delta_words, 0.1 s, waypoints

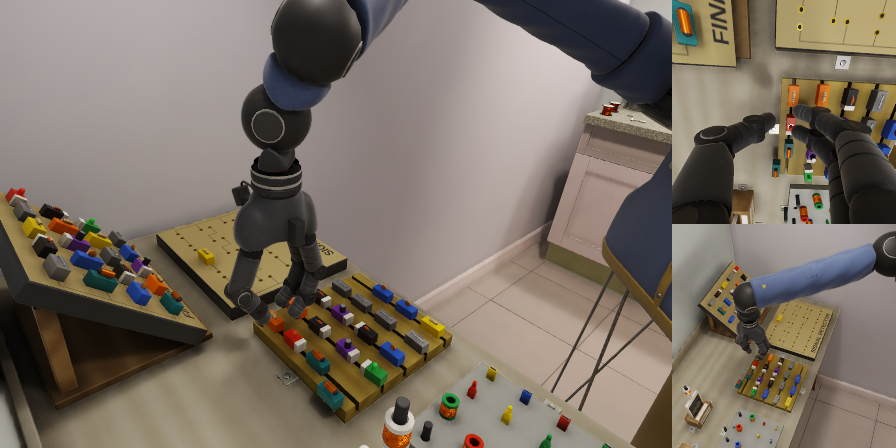R -57 398 494, 0 100 1, 75 0 66, 21, tips 0 -22 176, 15 21 178, -15 21 178. Base. Camera 1261, 3 47 88, 100 -7 0

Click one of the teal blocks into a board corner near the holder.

R right 74 down 5 near 95 tipaway 0 open 1t500501499i500500500m500500500 B500500500
